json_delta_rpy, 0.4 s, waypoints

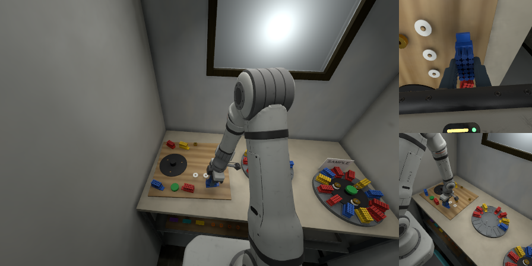R 431 140 87, -5 20 -98, -98 -19 1, 25. Base. Camera 6 159 807, 73 7 -67, 10 -99 0

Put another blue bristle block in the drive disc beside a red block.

{"arm": {"position": {"x": 41.2, "y": -130.1, "z": 27.6}, "rotation": {"roll": -2.3, "pitch": 2.4, "yaw": 23.8}, "grip": 0.15}, "base": {"forward": -0.1, "left": 0.0, "turn_left": 0.0}}
